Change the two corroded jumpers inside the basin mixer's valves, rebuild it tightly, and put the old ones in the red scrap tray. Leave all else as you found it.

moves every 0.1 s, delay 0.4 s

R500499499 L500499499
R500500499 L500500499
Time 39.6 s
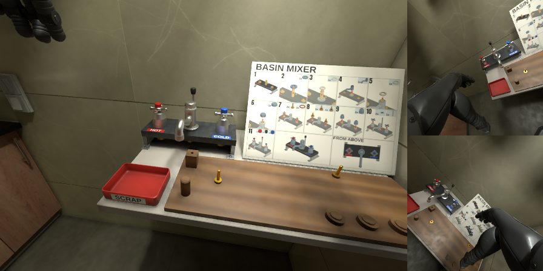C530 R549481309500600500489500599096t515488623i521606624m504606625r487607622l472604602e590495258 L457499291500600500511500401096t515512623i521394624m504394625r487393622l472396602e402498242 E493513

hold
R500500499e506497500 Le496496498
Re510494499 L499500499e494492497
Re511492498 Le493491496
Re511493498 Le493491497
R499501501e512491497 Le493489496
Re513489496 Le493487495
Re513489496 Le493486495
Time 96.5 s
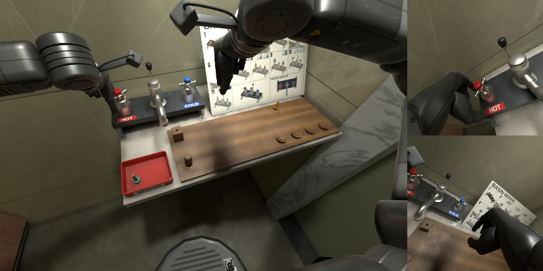C551 R510558336499600506484494599007t515531624i516563626m507543574r490540566l478539559e592530309 L434581349494599512545513412034t515488625i515422625m506456574r490460566l478461560e387527273 E489546

L516499484e504496502
L510499480e500496498
L501499478i501502500
L493500479i501503500
L486500483i501505500
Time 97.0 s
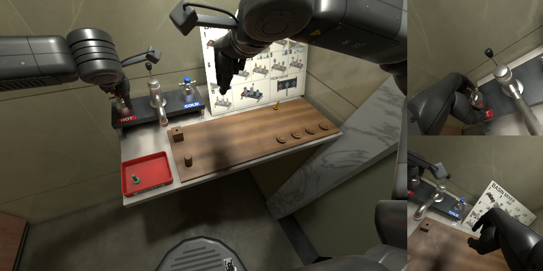C551 R510558336499600506484494599007t515531624i516563626m507543574r490540566l478539559e592530309 L443581351494599512546514412036t515488625i514417625m506456574r490460566l478461560e392526278 E489546

L480499490i500505500
L478499499i500504500
L479499506i499502500
L485500514
L491500519e503501504
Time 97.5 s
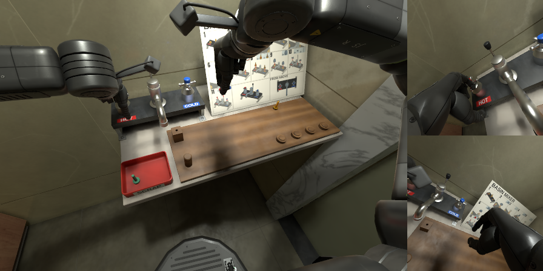C551 R510558336499600506484494599007t515531624i516563626m507543574r490540566l478539559e592530309 L441581341494599512545514412036t515488625i516418625m506456574r490460566l478461560e386525272 E489546

L500499520i499498501e508499509
L508498519e512499513
L514499513i500496500e514499514
L517499507
L516499502
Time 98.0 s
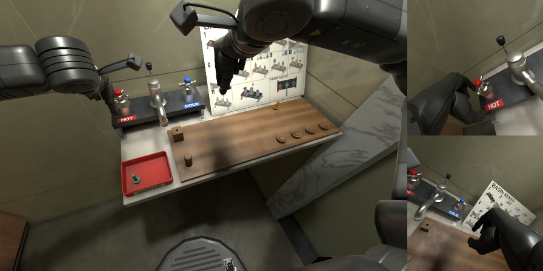C551 R510558336499600506484494599007t515531624i516563626m507543574r490540566l478539559e592531310 L433582347494599512546513412034t515488625i515422625m506456574r490460566l478461560e385527272 E489546

L515498499i501498500
L512498497i502499500
L511498496
L510498496i503503500
L509497497i504506501
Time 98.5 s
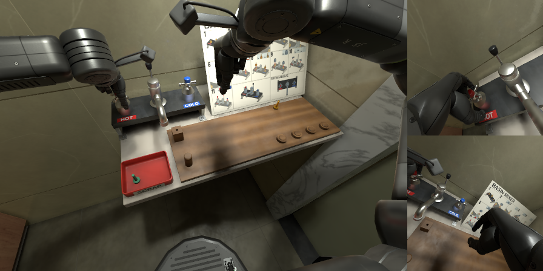C551 R510558336499600506484494599007t515531624i516563626m507543574r490540566l478539559e592530309 L440581352493599512546513412036t515488625i514418625m506456574r490460566l478461560e392526278 E489546

L508497497i505508501
Li505511501
Li505513500
Li505514500
Li505515500
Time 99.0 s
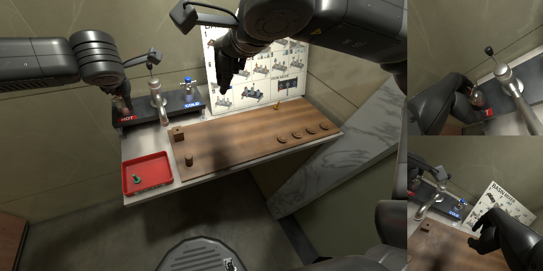C551 R510558336499600506484494599007t515531624i516563626m507543574r490540566l478539559e593530309 L442581351493599512547513413040t515488625i512411625m506456574r490460566l478461560e393526278 E489546

Li505516500
Li505517500
Li505518499
L509497496i505519499
L511497495i505519499
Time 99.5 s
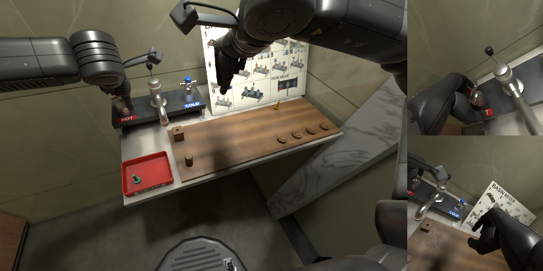C551 R511558335499600506484494599007t515531624i516563626m507543574r490540566l478539559e593530309 L442582351493599512547513413039t515488625i514412625m506456574r490460566l478461560e393526278 E489546

L511497494i504520499
Li504522498
L510497495i504524498
Li504525497
Li504526497
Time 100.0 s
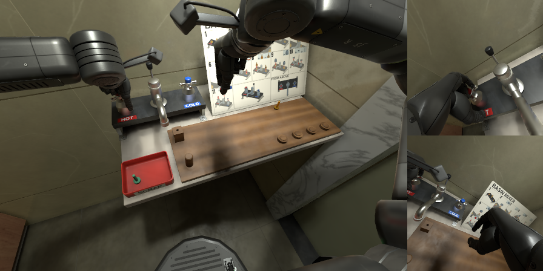C551 R511558335499600506484494599007t515531624i516563626m507543574r490540566l478539559e593530309 L443582350493599512548513413039t515488625i515413625m506456574r490460566l478461560e393526278 E489546

Li504527497
Li504528496
Li504529496
Li504530495
Li504531495
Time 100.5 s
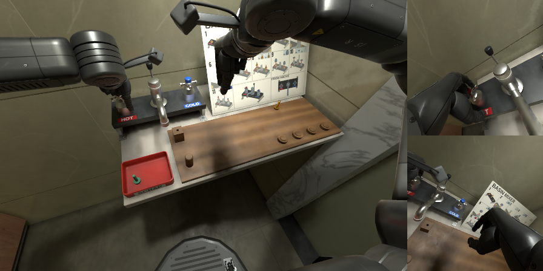C551 R511558335499600506484494599007t515531624i516563626m507543574r490540566l478539559e593530308 L443581350493599512548513413039t515488625i515412625m506456574r490460566l478461560e394526278 E489546

Li504532495
hold
Li504533494
hold
Li505534494
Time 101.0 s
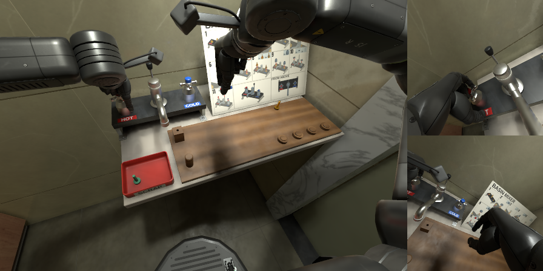C551 R511558335499600506484494599007t515531624i516563626m507543574r490540566l478539559e593530308 L443582350493599512548513413038t515488625i515414625m506456574r490460566l478461560e394526277 E489546

hold
Li504535494
Li503534493
R510499500 L509497496i503534493
R520500503500502500500 L506496499
R534501506500504500500 L505490500
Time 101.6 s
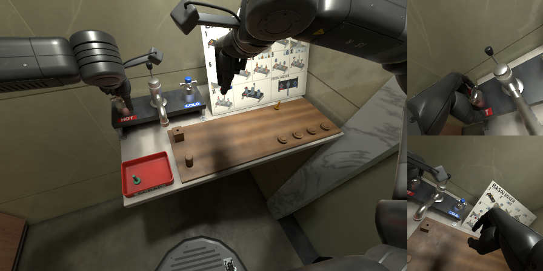C551 R511558335499600506484494599007t515531624i516563626m507543574r490540566l478539559e593530308 L443581350493599512548513413038t515488625i516415625m506456574r490460566l478461560e394526277 E489546

R547502510500505500500 L506480498
R555503512500505500500 L509465496501503500500e502484494
R557503512500506500500 L511452496501503500500i503523494e506478494
R555503513500506500500 L515457503500506500500i498486504e510481498
R552503515500506500500 L524470508500510500500i497474506
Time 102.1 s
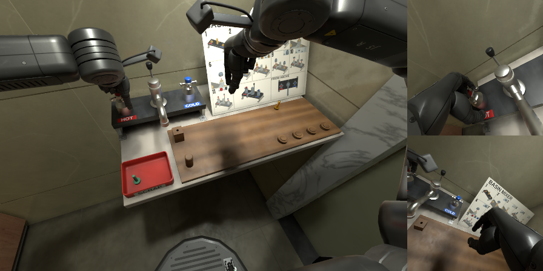C551 R521558337500600506488494599007t515531624i516563626m507543574r490540566l478539559e603534302 L442580351493599511547513413034t515488625i516422625m506456574r490460566l478461560e393525277 E489546

R551504515500506500500 L535483512500514500500i497475505
R549502513500505500500 L542492513500517500500i498486502
R542501510500504500500 L547500512500518500500i499494500
R530500506501504499500 L549503510501518500500e524503517
R516499503 L546509506501515499500e523503515
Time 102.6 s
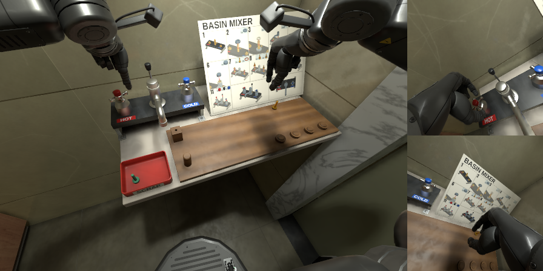C551 R549561346500600506498494600007t515531624i516563626m507543574r490540566l478539559e619542288 L451561354495599513536514408031t515488625i516428625m506456574r490460566l478461560e398517279 E489546

R505499500 L541516501501511499500
R500499499500500500500 L531519497500507499500
L521517496500504500500
L511510496
L503504497
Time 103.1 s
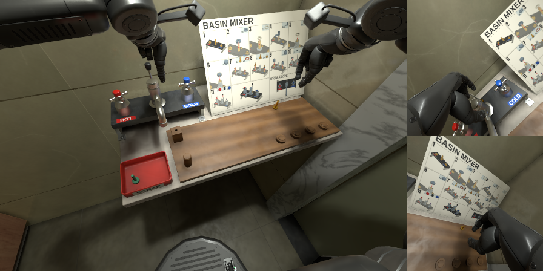C551 R566562350500600506505494600007t515531624i516563626m507543574r490540566l478539559e624545280 L476563359499599514507514401036t515488625i515419625m506456574r490460566l478461560e410519288 E489546

hold
hold
hold
hold
hold
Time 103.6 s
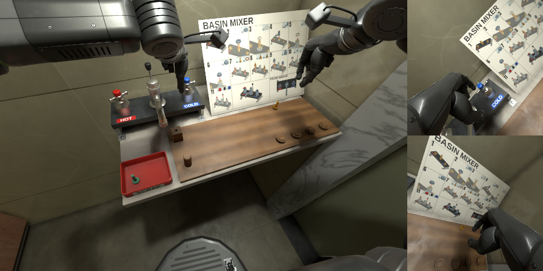C551 R566562350500600506505494600007t515531624i516563626m507543574r490540566l478539559e624545280 L484570358499599514502514401036t515488625i515419625m506456574r490460566l478461560e414522290 E489546

hold
hold
R498498499 L498499498
hold
R498498498 L498498498
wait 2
L499500499
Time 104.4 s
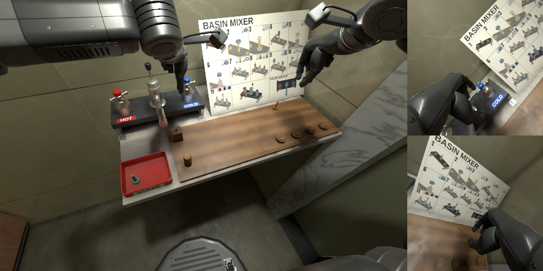C551 R566562350500600506505494600007t515531624i516563626m507543574r490540566l478539559e624545280 L484570358499599514502514401036t515488625i515419625m506456574r490460566l478461560e413522290 E489546

L499506499
L499512499
L499514499
L499514499
L499516499
L500518499e500508503
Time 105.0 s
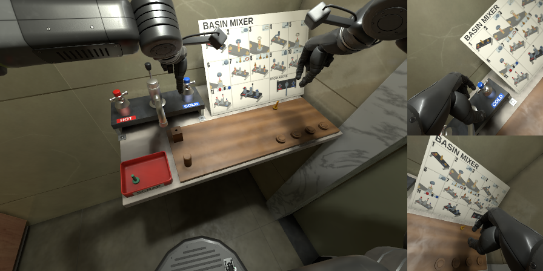C551 R566562350500600506505494600007t515531624i516563626m507543574r490540566l478539559e624545280 L484572358499599514502514401036t515488625i515419625m506456574r490460566l478461560e413523290 E489546

L501513498e502503502
L503505497
L506499497
L509499497
L512499500
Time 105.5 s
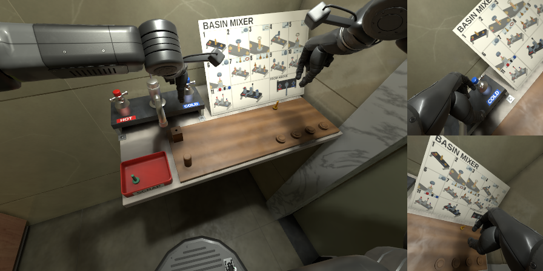C551 R566562350500600506505494600007t515531624i516563626m507543574r490540566l478539559e624545280 L484581358499599513502513401036t515488625i515419625m506456574r490460566l478461560e413527292 E489546

L514499504
L515498511
L511498518
L502498522
L491499521
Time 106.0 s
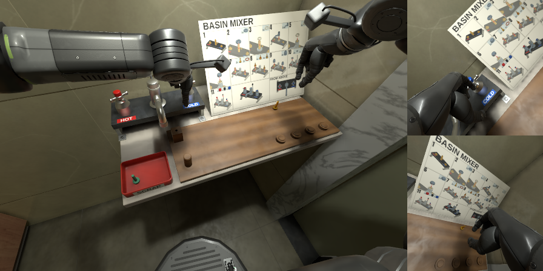C551 R566562350500600506505494600007t515531624i516563626m507543574r490540566l478539559e624545280 L488582358499599514502514401036t515488625i514418625m506456574r490460566l478461560e418527294 E489546

R498498499 L481499515i500499501e493501498
L475499507i500498501
L475498496
L479498486
L487498479
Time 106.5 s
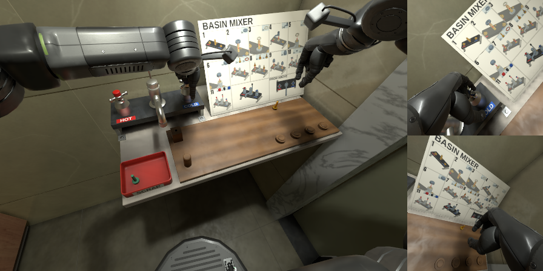C551 R565562350500600506505494600007t515531624i516563626m507543574r490540566l478539559e624545280 L490582368499599513502513401035t515488625i515420625m506456574r490460566l478461560e421529296 E489546

L496498475
L508498477i499501499
L516498482
L522499491i500503499e519495506
L524499501i500503500e524497508
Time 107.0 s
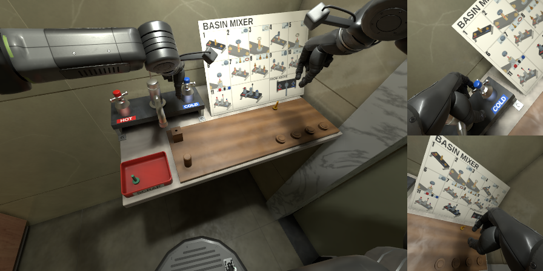C551 R565562350500600506505494600007t515531624i516563626m507543574r490540566l478539559e624545280 L480582363499599514502514401037t515488625i516417626m506456574r490460566l478461560e411528292 E489546

L520499511i501504500e523500508
L512498519
L501498523
L491499522i500499500
L481498515i500498500
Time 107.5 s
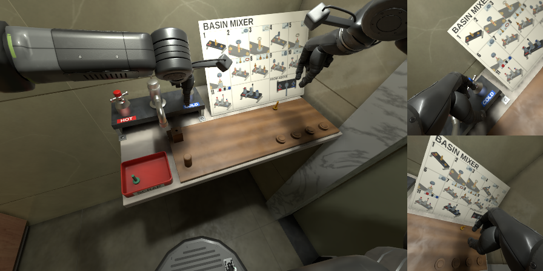C551 R566562350500600506505494600007t515531624i516563626m507543574r490540566l478539559e624545280 L490581359499599514502514401036t515488625i514419625m506456574r490460566l478461560e420527295 E489546

L475498506i500497500
L475499495i500496501
L479499486
L487498478i499498500e484492491
L497498475
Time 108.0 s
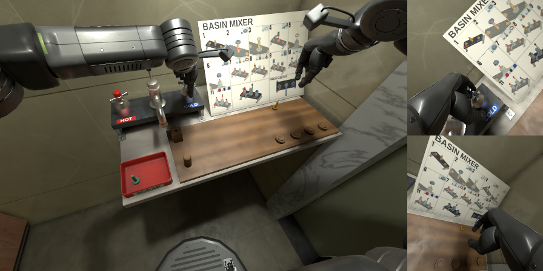C551 R565562350500600506505494600007t515531624i516563626m507543574r490540566l478539559e624545280 L487581369499599513502513401034t515488625i516422625m506456574r490460566l478461560e419530295 E489546

L508498477
L516498482i499503500
L522498492
L524498501i500505500
L520499512
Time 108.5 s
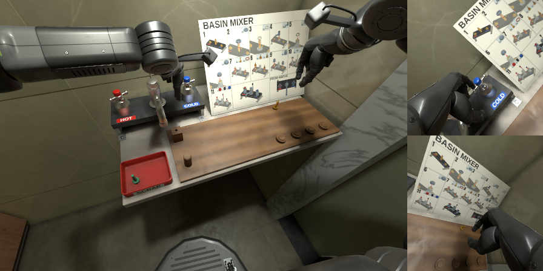C551 R566562350500600506505494600007t515531624i516563626m507543574r490540566l478539559e624545280 L481581360499599514502514401037t515488625i515415625m506456574r490460566l478461560e412527291 E489546

L512499520i501502500
L500499523
L490499521e502502501
L481499514i501498500
L475498506i500497500
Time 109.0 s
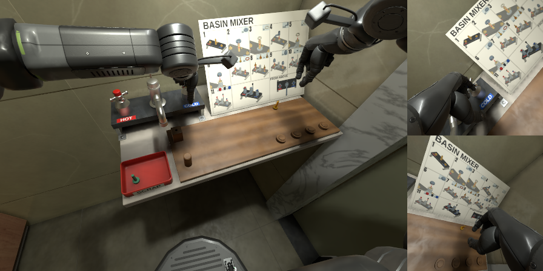C551 R566562350500600506505494600007t515531624i516563626m507543574r490540566l478539559e624545280 L492580361499599513502513401035t515488625i514420625m506456574r490460566l478461560e422528295 E489546

L475498495i500496500
L479498486
L487498478
L497498474
L509498477e499493497
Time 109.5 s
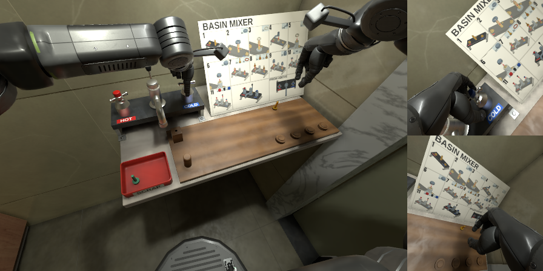C551 R565562350500600506505494600007t515531624i516563626m507543574r490540566l478539559e624545280 L484581369499599513502514401035t515488625i516420625m506456574r490460566l478461560e416529294 E489546

L517499483i499502500e511493502
L523500492
L524499502i500504500
L519498513
L511499520
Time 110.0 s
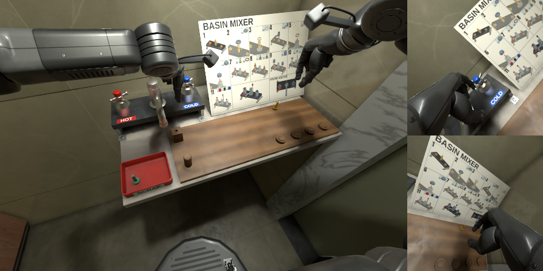C551 R566562350500600506505494600007t515531624i516563626m507543574r490540566l478539559e624545280 L483580359500599514502514401037t515488625i515416625m506456574r490460566l478461560e413526292 E489546

L499499522
L489499520i500499500
L484499513e496500499
L483499506e492498497
L489498502e492500497
